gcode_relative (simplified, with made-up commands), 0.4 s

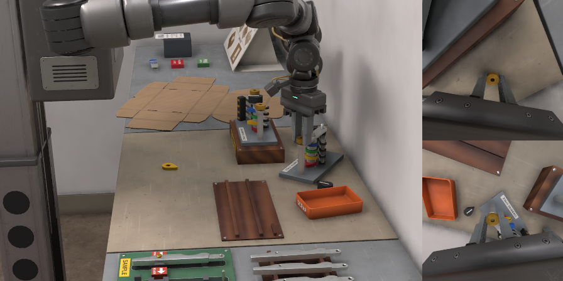R 560 -43 109, 0 0 -100, -52 85 0, 26. L 606 195 16, 0 0 -100, 76 65 0, 26. Base. Camera 264 -1599 730, 5 93 -37, 100 -6 -2

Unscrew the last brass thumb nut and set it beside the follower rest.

T1 G91 G1 X0.0 Y0.0 Z0.0 A0.0 B0.0 C44.8 S0.0
T2 G91 G1 X0.0 Y0.0 Z0.0 A0.0 B0.0 C0.0 S40.7
